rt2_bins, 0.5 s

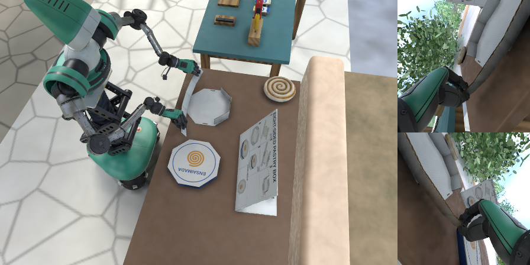R 547 -133 52, 44 -40 -80, 89 32 33, 0, tips 15 38 124, 24 52 125, 7 52 124, -10 40 63, -21 39 56. L 545 257 52, 44 40 -80, -89 31 -33, 0, tips 15 -39 124, 24 -53 126, 5 -52 124, -10 -40 62, -21 -39 56. Base. Camera 869 -960 1405, -14 51 -85, 98 20 -5

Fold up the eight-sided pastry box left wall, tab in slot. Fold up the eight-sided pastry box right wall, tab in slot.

0 153 138 135 108 140 192 255 128 128 128 128 127 128 128 127 128 128 128 125 127 129 126 153 119 135 149 140 64 255 128 128 128 128 128 128 128 128 128 128 127 125 127 128 126 128 128 128
